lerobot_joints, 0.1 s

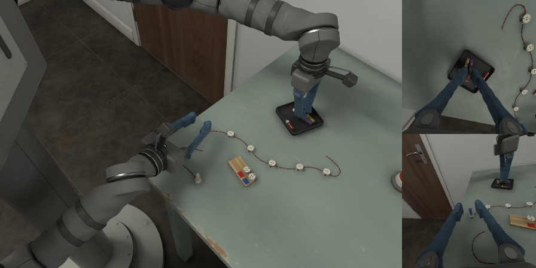R joints -2 9 -38 117 -160 44 -36, 432 131 868, 53 81 -26, 84 -55 0, 32. L joints 72 20 -73 48 -140 97 -44, 712 214 833, 9 -3 -100, -65 -76 -3, 8. Camera 479 -395 1572, -4 57 -82, 100 5 -2
{"right_j1.pos": -1.9, "right_j2.pos": 8.8, "right_j3.pos": -38.1, "right_j4.pos": 116.8, "right_j5.pos": -160.1, "right_j6.pos": 44.4, "right_j7.pos": -36.5, "right_grip.pos": 26, "left_j1.pos": 71.5, "left_j2.pos": 20.4, "left_j3.pos": -72.6, "left_j4.pos": 48.4, "left_j5.pos": -139.9, "left_j6.pos": 96.9, "left_j7.pos": -43.8, "left_grip.pos": 7}

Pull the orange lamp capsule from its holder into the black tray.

{"right_j1.pos": -1.7, "right_j2.pos": 8.9, "right_j3.pos": -38.2, "right_j4.pos": 116.7, "right_j5.pos": -159.7, "right_j6.pos": 44.3, "right_j7.pos": -36.5, "right_grip.pos": 26, "left_j1.pos": 71.5, "left_j2.pos": 20.4, "left_j3.pos": -72.6, "left_j4.pos": 48.6, "left_j5.pos": -140.0, "left_j6.pos": 96.9, "left_j7.pos": -43.6, "left_grip.pos": 20}
